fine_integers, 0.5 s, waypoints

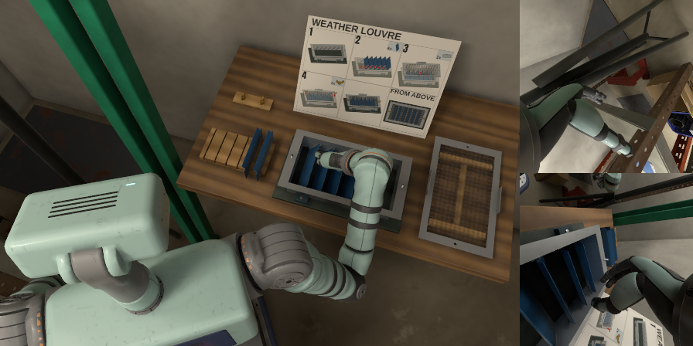R 300 -475 986, 47 -32 -82, 51 86 -4, 29, tips 12 18 104, 18 60 105, 3 60 105. L 342 206 738, -46 74 -49, -87 -27 40, 81, tips 13 10 103, 18 -89 104, 3 -90 105. Base. Camera -167 -179 1968, 44 -9 -89, -28 -96 -5
30020,-47535,98576,6672,24702,-2575,2948,1231,1790,10391,1750,5970,10520,308,6026,10510,34192,20621,73826,-18292,17054,14120,8060,1271,1031,10332,1783,-8905,10426,339,-8954,10525,0,0,0

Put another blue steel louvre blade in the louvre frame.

41276,-31492,98585,5502,25241,-8889,2906,1295,1785,10385,1748,5905,10518,356,5977,10517,34224,20624,73794,-18293,17053,14122,8060,1269,1025,10334,1784,-8896,10429,339,-8945,10527,7,7,3
